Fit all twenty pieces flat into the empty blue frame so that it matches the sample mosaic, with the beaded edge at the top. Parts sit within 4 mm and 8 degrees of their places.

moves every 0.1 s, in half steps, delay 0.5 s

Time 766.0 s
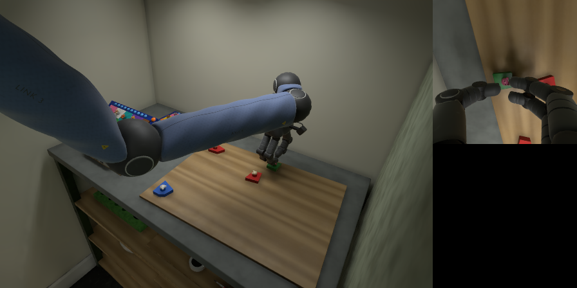C532 R552629429500600500427500432014t500481658i515517660m485517660e457570358

hold
hold
R496494499
hold
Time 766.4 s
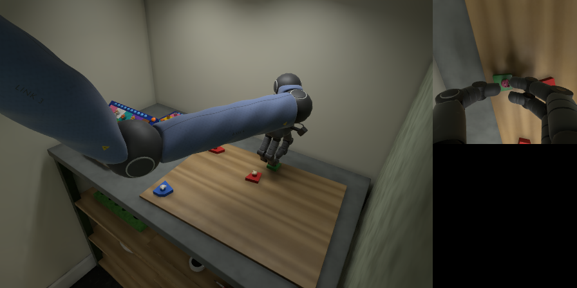C532 R553629429500600500427500432014t500481658i515517660m485517660e457570358

hold
R498494499
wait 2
R500502500t500497500i500503500m500503500
R502508499500498500500
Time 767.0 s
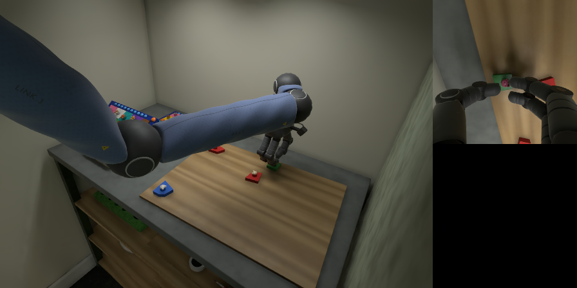C532 R553629429500600500427500432014t500481658i515517660m485517660e457570358

R501516498i500503500
R498522499
R496520499
R497512497
hold
R498498499
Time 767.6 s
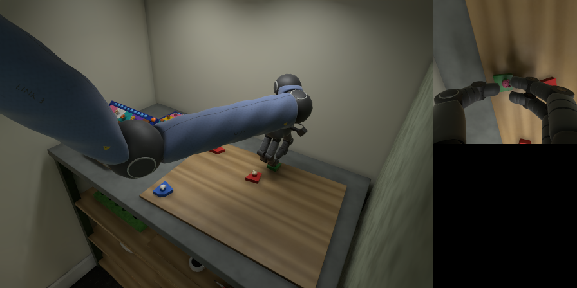C532 R553630429500600500427500431018t500479658i515519660m485520660e459570356

hold
hold
hold
hold
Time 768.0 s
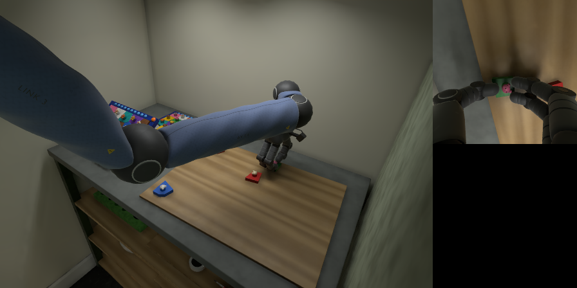C532 R553635429500600499427500431019t500478658i515520660m485520660e460571353

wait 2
Rm500501501
hold
Rt500503501i500498501m500498501
R498498499t500505500i500495500m500495500
Rt500505500
Rt500504500i500495500m500495500
Rt500498500i500495500m500495500
Ri500495500m500495500
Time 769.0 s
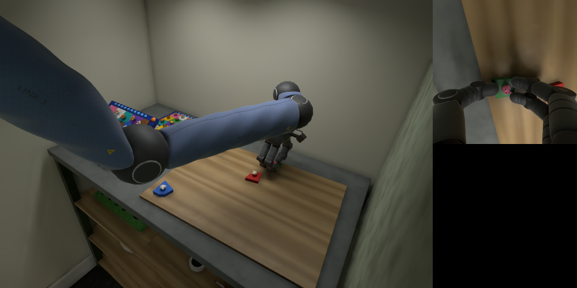C532 R553635429500600500427500431017t500479659i515519660m485519660e461571353

Ri500495500m500495500
Ri500495500m500496500
Rt500501500i500501500m500501500
Rt500503499i500500499m500500499
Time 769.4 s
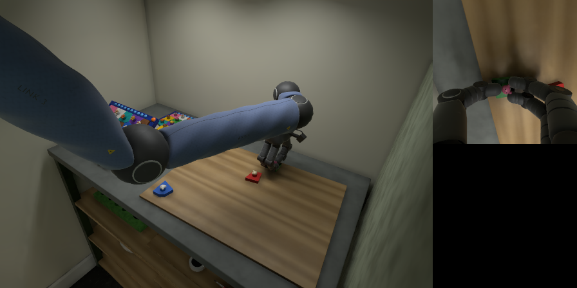C532 R553635429500600500427500431008t500482658i515513660m485513660e461570353

Rt500504499i500500499
Ri500498499m500498499
hold
hold
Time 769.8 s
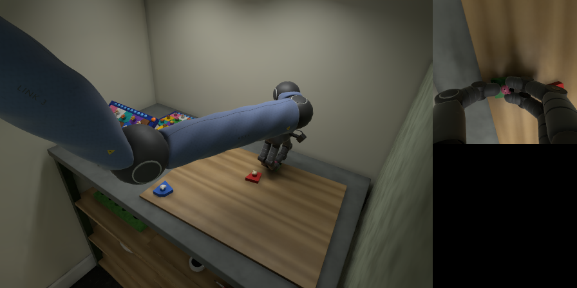C532 R553635429500600500427500431007t500481658i515511659m485511659e461571353

Rm500498500
R496490499
R498482499
R498474499
R498470499
R494468500500504500500t500503499i500497500m500498499
R490466501500508500500
R481466508500518500500
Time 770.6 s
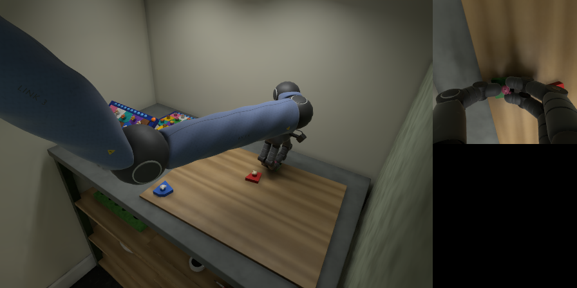C532 R553635429500600500427500431005t500483658i515510659m485510659e460571354

R471468515500530500500
R454478522498546501500
R441488527498562501500
R430496533500578500500
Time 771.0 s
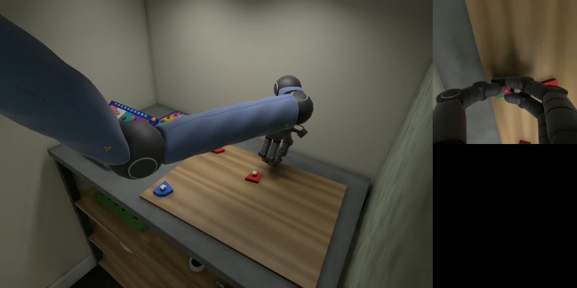C532 R552628429500600500426500433004t500483658i515510660m485510659e456570359

R423496537499586498500
R417498539500590500500
R418498540502590499500
R418498540502590499500
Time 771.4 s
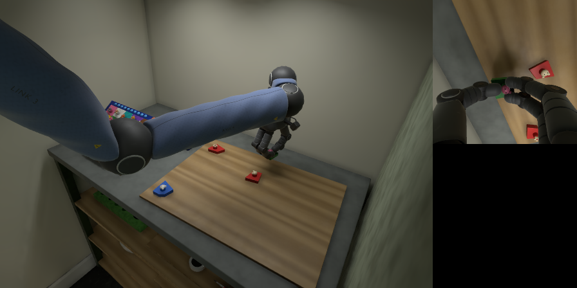C532 R546624433499600500411500455004t500483658i515510660m485510659e447573361

R420496540500590500500
R420498540501590502500
R420498540502590501500
R417498539502590499500
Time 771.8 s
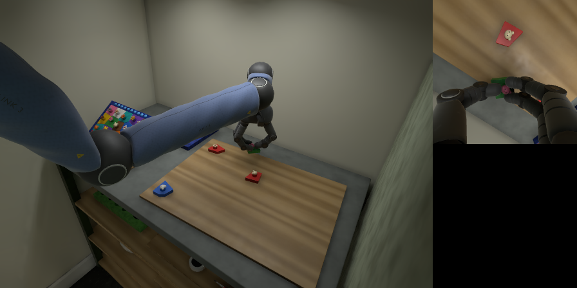C532 R529624441500600500402500518004t500483658i515510660m485510659e437579357

R418496540502590499500
R420496540502592499500
R419498538501592502500
R419496538502590501500
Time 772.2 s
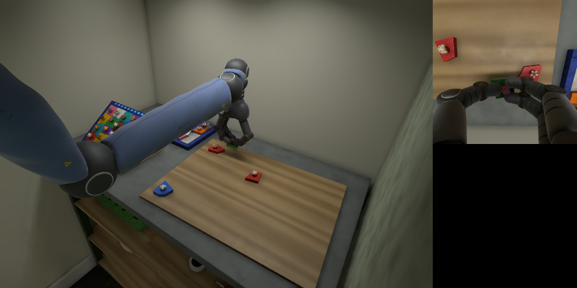C532 R512624451500600499435500576004t500483658i515510660m485510659e430583353

R420496540502590501500
R427498536501582502500
R436500531501572502500
R451502525502554499500
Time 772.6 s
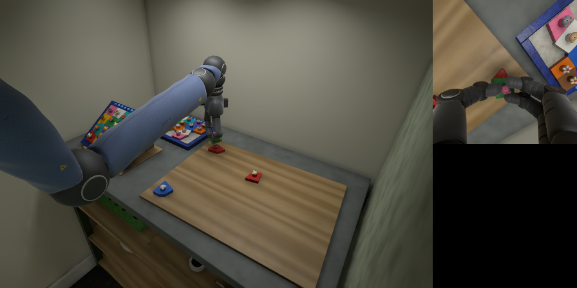C532 R495624459501600500498500600004t500483658i515510660m485510659e428584350

R463504517502540499500
R478502509501524502500
R487500504501512502500
R492506500
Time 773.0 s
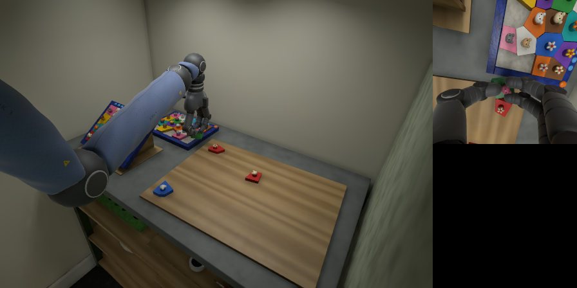C532 R478625469500600500563500577004t500483658i515510660m485510659e428584351

R496514499
R498514499
R499510498
R499504498
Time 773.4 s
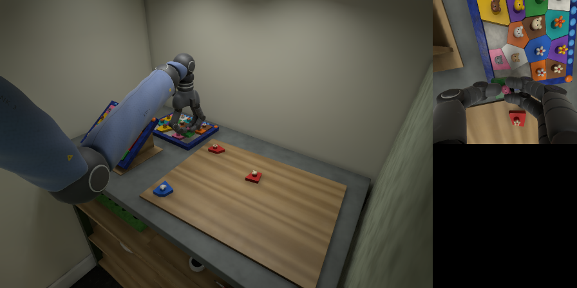C532 R473626472500600500578500562004t500483658i515510660m485510659e428584353

hold
hold
hold
hold
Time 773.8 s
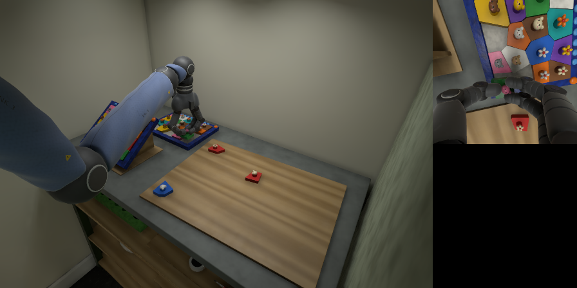C532 R472629472500600500578500562004t500483658i515510660m485510659e427584352

hold
hold
R499498498
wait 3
R496500499500504500500
R494502500498506501500
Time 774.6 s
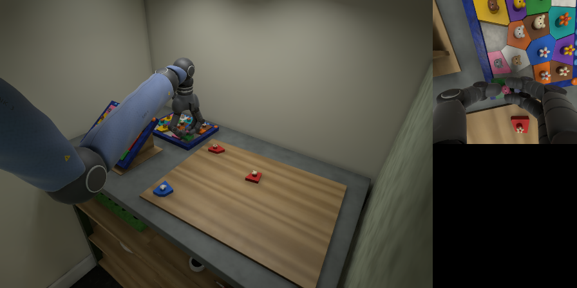C532 R472630472500600500578500562004t500483658i515510660m485510659e427584352

R494504500
R498506501499502498500
R498506499
R498504499
R498504499
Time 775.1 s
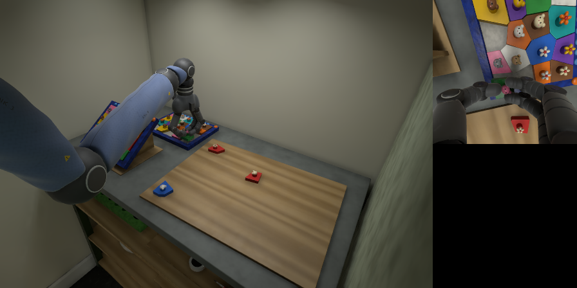C532 R472630472499600499580501561004t500483658i515510660m485510659e427584353

R498504501
R496504501
R496504501
R498502499i500498499m500499500
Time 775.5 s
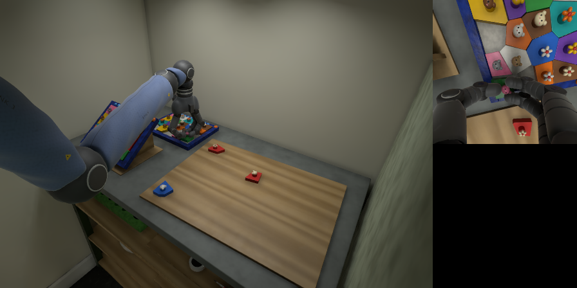C532 R472632472500600499580500560004t500483658i515510660m485510659e427584352

hold
R498498499
hold
hold
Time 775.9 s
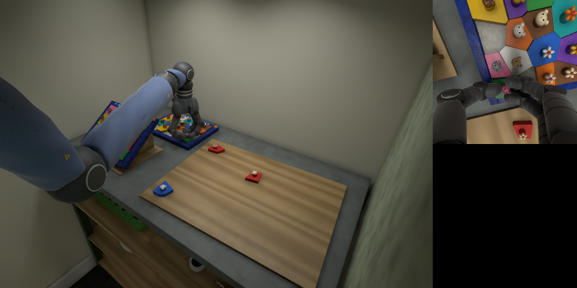C532 R472634472500600499580500560004t500483658i515510660m485509659e426584353

hold
hold
Ri500499499
R498496499t500501500i500503500m500503500
Rt500499500i500506500m500506500
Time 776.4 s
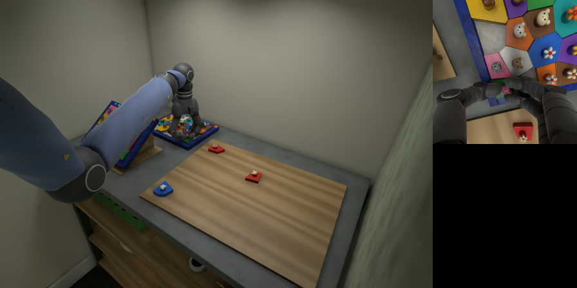C532 R472634472500600499580500560004t500483658i515510660m485510660e426584353

Rt500498500i500507500m500507500
Ri500506500m500506500
hold
Ri500501500
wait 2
R499494498m500499500
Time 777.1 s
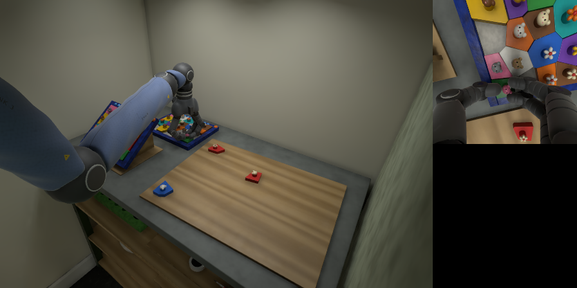C532 R472634472500600499580500560012t500482658i515516660m485516660e426584353

R498490499
R498484499
R501476498
R505466494500502500500
R515464487500504500500
R529468479500506500500
